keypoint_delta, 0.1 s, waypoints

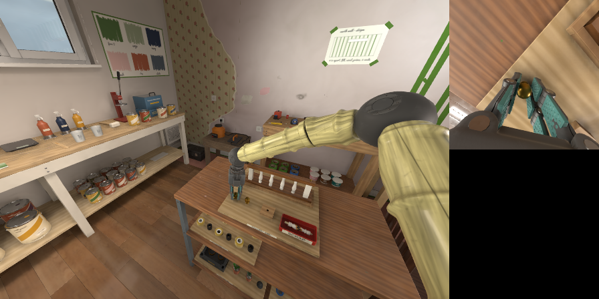R 58 587 590, -1 100 -1, 100 1 -5, 23. Camera 1407, 0 47 88, 100 0 0

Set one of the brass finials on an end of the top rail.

R501487501505499500493499501
